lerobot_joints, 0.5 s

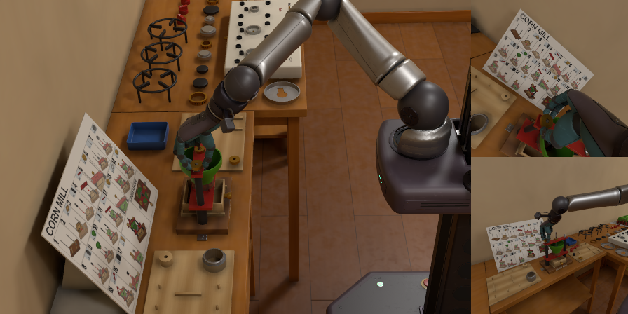R joints 43 61 89 102 -96 65 67, 588 98 210, 0 0 -100, 100 -1 0, 22, tips 15 28 124, 24 65 126, 6 65 125, -10 40 64, -21 39 58. Torso joints 675. Base. Camera 390 1398 1279, 6 -78 -63, -100 -4 -5
{"j1.pos": 43.2, "j2.pos": 61.1, "j3.pos": 88.9, "j4.pos": 102.5, "j5.pos": -96.1, "j6.pos": 65.1, "j7.pos": 67.4, "grip.pos": 23, "thumb_x.pos": 14.8, "thumb_y.pos": 27.9, "thumb_z.pos": 124.4, "index_x.pos": 24.2, "index_y.pos": 64.6, "index_z.pos": 125.6, "middle_x.pos": 6.1, "middle_y.pos": 64.7, "middle_z.pos": 125.0, "ring_x.pos": -9.9, "ring_y.pos": 40.1, "ring_z.pos": 63.6, "little_x.pos": -21.0, "little_y.pos": 39.0, "little_z.pos": 57.8, "t1.pos": 675.3, "forward.pos": 0.0, "left.pos": 0.0, "turn_left.pos": 0.0}

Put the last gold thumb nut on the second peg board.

{"j1.pos": 44.5, "j2.pos": 58.7, "j3.pos": 92.8, "j4.pos": 100.1, "j5.pos": -91.4, "j6.pos": 67.4, "j7.pos": 63.2, "grip.pos": 7, "thumb_x.pos": 15.8, "thumb_y.pos": 41.2, "thumb_z.pos": 121.3, "index_x.pos": 23.0, "index_y.pos": 56.0, "index_z.pos": 123.0, "middle_x.pos": 6.2, "middle_y.pos": 58.9, "middle_z.pos": 122.9, "ring_x.pos": -9.8, "ring_y.pos": 40.0, "ring_z.pos": 59.0, "little_x.pos": -20.8, "little_y.pos": 39.7, "little_z.pos": 53.4, "t1.pos": 674.7, "forward.pos": -0.1, "left.pos": 0.1, "turn_left.pos": 0.0}
